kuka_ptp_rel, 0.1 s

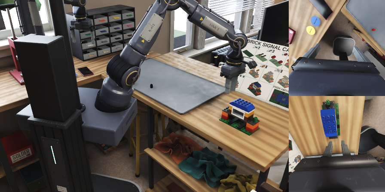R joints 29 23 -52 87 16 59 43, 219 -635 166, 0 0 -100, -82 57 0, 28. L joints -20 17 -9 97 -18 71 19, 433 186 269, 0 0 -100, 0 -100 0, 110. Torso joints 528. Base. Camera -863 -586 700, 84 27 -48, 29 -96 -3

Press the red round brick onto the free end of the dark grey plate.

R: PTP_REL {A1 -4.54, A2 -1.57, A3 -0.83, A4 3.53, A5 -2.29, A6 -2.02, A7 3.79}
